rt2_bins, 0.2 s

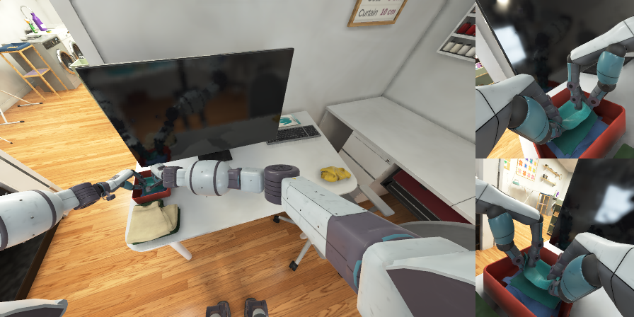R 625 381 349, 8 35 -93, 85 46 25, 0, tips 20 50 153, 31 68 156, 6 65 154. L 613 465 348, 21 -30 -93, -96 14 -26, 0, tips 20 -49 154, 30 -67 155, 6 -67 155. Base. Head -5 48. Camera 104 -7 1073, 67 -6 -74, -9 -100 0

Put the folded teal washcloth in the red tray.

0 125 128 133 128 128 128 246 129 125 128 127 130 128 128 131 129 126 128 133 128 128 128 249 128 131 128 128 125 128 128 126 128 128 128 128 128 128
